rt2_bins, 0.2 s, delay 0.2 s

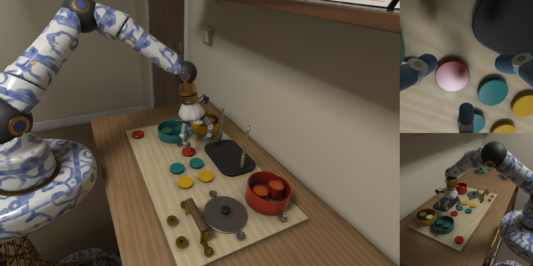R 582 36 80, 15 -7 -99, -5 -100 6, 68, tips 0 -42 147, 36 21 146, -37 21 147. Base. Camera 242 -639 589, 39 74 -54, 90 -44 5

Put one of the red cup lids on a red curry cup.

0 127 128 126 128 128 128 133 128 128 128 128 128 128 128 128 128 128 128 128
